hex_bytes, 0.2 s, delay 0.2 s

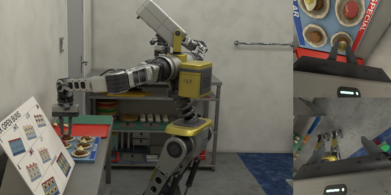R 98 294 2269, 0 100 0, 52 0 85, 110. L -343 514 1621, 0 100 0, -100 0 -3, 24. Camera 1429, 1 21 98, 100 -3 0

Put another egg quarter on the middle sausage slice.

8008008008008008000008028007EA800800800AA3
